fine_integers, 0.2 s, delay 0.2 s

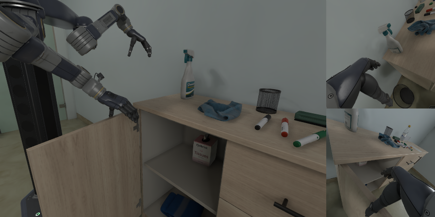R 380 -128 337, 14 25 -96, 99 -5 13, 96, tips 22 -17 121, 21 105 124, 4 106 126, -13 107 122, -28 104 102. L 389 202 606, 0 0 -100, -94 -34 0, 96, tips 15 12 123, 21 -106 124, 4 -106 125, -13 -107 122, -28 -104 102. Camera 594 -804 590, -6 96 -29, 100 7 2
38009,-12762,33692,-21749,-21073,-4175,9600,2236,-1685,12146,2097,10516,12404,376,10566,12557,-1270,10661,12170,-2832,10429,10200,38885,20179,60615,25718,-18021,17,9600,1509,1204,12307,2107,-10567,12423,400,-10621,12530,-1251,-10688,12155,-2812,-10438,10221

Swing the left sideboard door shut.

44473,-17223,34465,-23591,-21002,-6078,9600,890,-638,12434,2096,10521,12402,377,10567,12560,-1274,10644,12175,-2830,10416,10207,39020,19962,60634,25724,-18026,-3,9600,1509,1204,12307,2107,-10567,12423,401,-10621,12530,-1251,-10688,12155,-2812,-10438,10221
